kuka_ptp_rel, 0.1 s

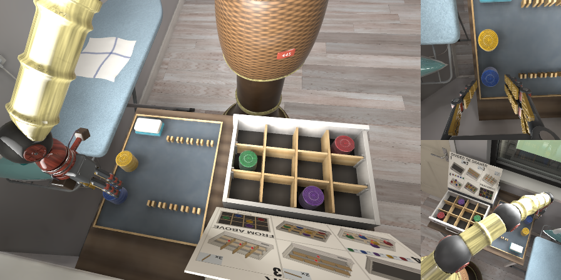R joints 55 66 18 42 0 55 -32, 493 -650 114, 0 0 -100, 39 92 0, 70. Torso joints 415. Camera 773 -332 728, -49 1 -87, 22 97 -11

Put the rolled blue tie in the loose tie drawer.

PTP_REL {A1 0.08, A2 1.00, A3 -0.11, A4 -0.58, A5 0.00, A6 -0.30, A7 -0.08}
